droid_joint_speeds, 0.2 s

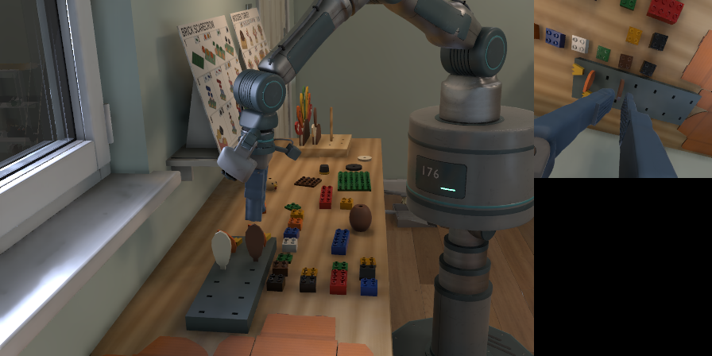R joints 4 57 69 -5 50 50, 734 -63 135, 6 -7 -100, 78 62 0, 15. Torso joints 193. Base. Camera 1433 775 569, -63 -71 -31, -74 67 -4

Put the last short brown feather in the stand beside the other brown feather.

[0.00, 0.03, -0.01, 0.00, -0.02, 0.00, 0.83, 0.000, 0.000, 0.000, 0.00]
